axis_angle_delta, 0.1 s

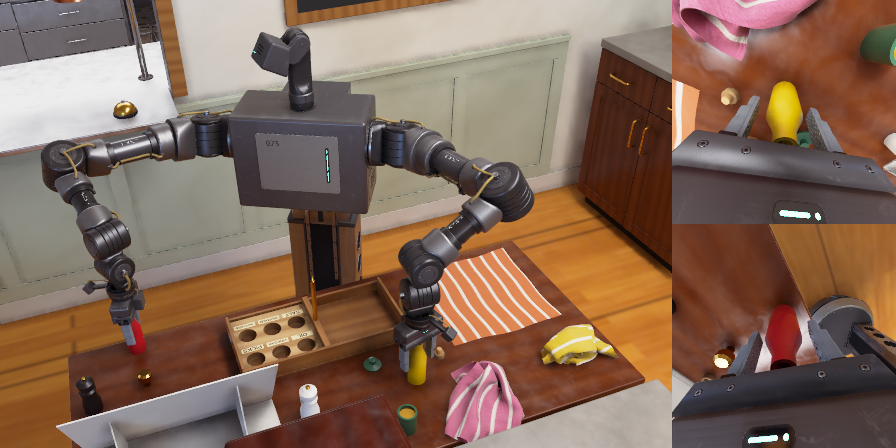R 476 -373 67, 0 0 -100, -97 -25 1, 64. L 471 344 67, 0 0 -100, 70 -71 0, 66. Base. Camera 1634 423 1272, -80 -18 -57, -19 98 -4

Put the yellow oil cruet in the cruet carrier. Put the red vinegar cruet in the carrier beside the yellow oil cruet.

right position: 0.0 0.0 0.0; gripper: 6.0
left position: 0.0 0.0 0.0; gripper: 6.2
base: 0.0 0.0 0.0
